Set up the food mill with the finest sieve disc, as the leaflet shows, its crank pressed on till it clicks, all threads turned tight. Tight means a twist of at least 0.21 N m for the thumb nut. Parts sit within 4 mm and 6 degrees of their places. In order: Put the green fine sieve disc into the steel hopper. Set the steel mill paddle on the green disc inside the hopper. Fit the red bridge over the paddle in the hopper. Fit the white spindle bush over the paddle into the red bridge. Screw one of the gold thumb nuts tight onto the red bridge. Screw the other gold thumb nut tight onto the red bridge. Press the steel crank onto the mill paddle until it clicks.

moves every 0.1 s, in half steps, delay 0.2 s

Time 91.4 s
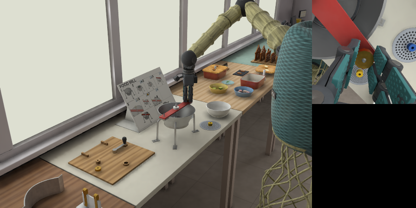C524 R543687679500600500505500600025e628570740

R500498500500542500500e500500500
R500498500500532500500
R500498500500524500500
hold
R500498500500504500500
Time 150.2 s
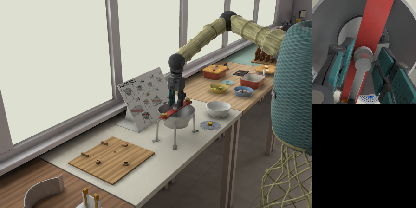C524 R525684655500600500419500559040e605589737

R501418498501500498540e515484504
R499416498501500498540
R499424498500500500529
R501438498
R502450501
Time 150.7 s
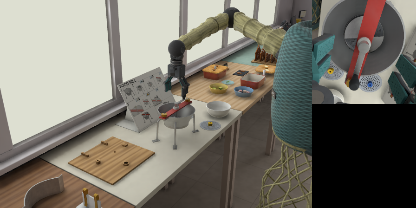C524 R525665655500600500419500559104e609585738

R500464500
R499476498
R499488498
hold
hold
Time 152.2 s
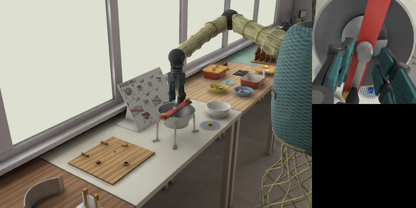C524 R525678655501600500419501559040e607588738

R500512500e496508499
R501506498e501504502
hold
hold
hold
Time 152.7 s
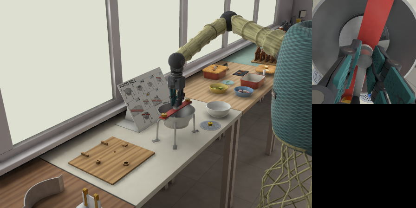C524 R525683655500600500419500559020e606590737

R501502498500506500500
R501502498500514500500
R501502498500514500500
R502502499500512500500
hold
R502502499500502500520
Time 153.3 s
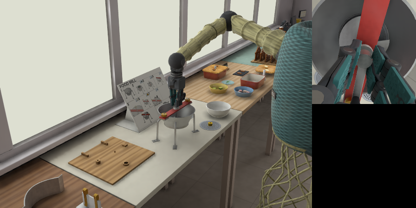C524 R525683655500600500423500563020e606590737

hold
R501500498
hold
hold
hold
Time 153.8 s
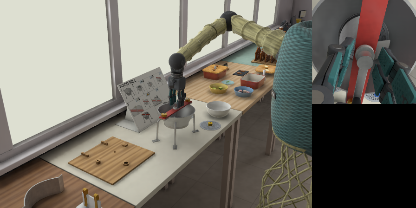C524 R526684655500600500425500566040e606590737

hold
hold
R500500500
R499500502500500500469
hold
R500500500
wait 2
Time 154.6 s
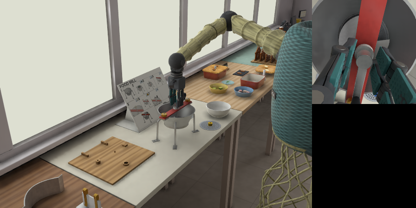C524 R525684656500600500425500566024e606590737

hold
R501500498500504500500
R501500498500508500500
R501500498500508500500
R501500498500506500500
hold
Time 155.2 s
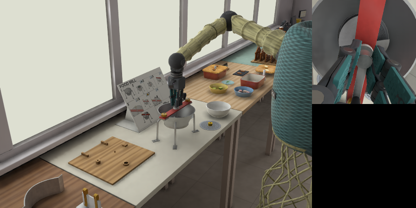C524 R525684656500600500426500568020e606590737

R501500498500500500520
hold
R501498498
hold
hold
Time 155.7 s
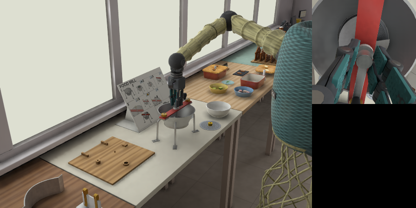C524 R525684655500600500429500570034e606589737

hold
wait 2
R500480500
R500456500500500500539
R501432498e515484504
R501418496500500500540e517482505
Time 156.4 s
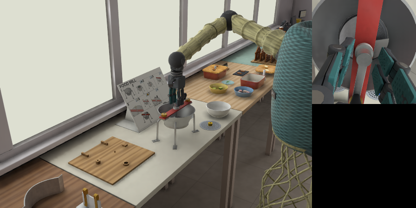C524 R525681656500600500429500570041e607589737

R501416498500500500540e516480502
R500422500501500498530e512478501
R500436500
R499450498
R499464498
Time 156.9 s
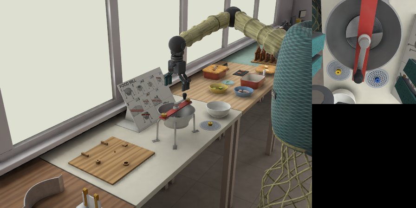C524 R525660656500600500429500570112e611584738

R501476498
hold
R501496498
hold
hold
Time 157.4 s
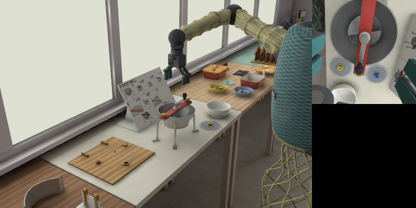C524 R525653655501600500429500570112e612581738

hold
hold
R500500500
hold
hold
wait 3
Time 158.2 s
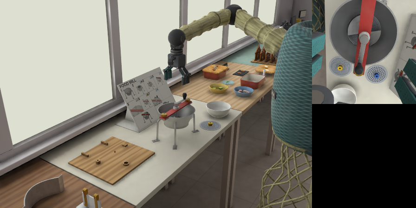C524 R525653656501600500429500570112e612581738

hold
hold
hold
hold
hold
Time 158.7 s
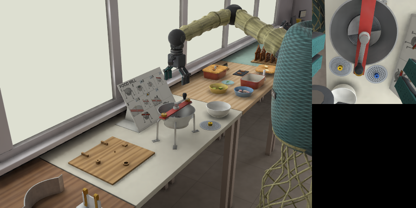C524 R525653656501600500429500570112e612581738

done
